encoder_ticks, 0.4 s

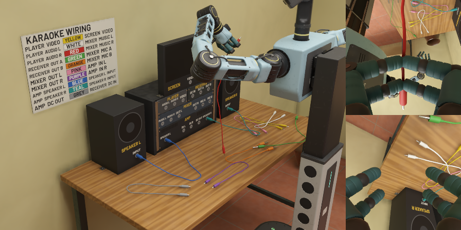R joints 72 121 -99 120 98 -49 -128, 290 -485 190, 27 15 -95, -50 87 0, 58, tips 19 -37 119, 19 37 119, -19 37 119, -19 -36 120. L joints 107 69 -73 122 143 -87 -136, 302 132 506, -22 -59 -78, 93 -35 1, 0, tips 19 5 109, 19 -7 108, -19 -6 107, -19 6 107. Torso joints 814. Base. Camera -690 1648 1015, 61 -68 -41, -75 -66 -1
2864,3424,924,3410,3162,1489,595,58,19,-37,119,19,37,119,-19,37,119,-19,-36,120,3267,2837,1214,3439,3680,1053,495,0,19,5,109,19,-7,108,-19,-6,107,-19,6,107,814,0,0,2048

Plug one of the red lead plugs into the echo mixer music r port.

2863,3422,922,3409,3160,1492,595,57,19,-37,119,19,37,119,-19,37,119,-19,-36,119,3291,2826,1211,3415,3702,1042,501,0,19,-2,103,19,4,100,-19,3,100,-19,-3,100,816,0,0,2048
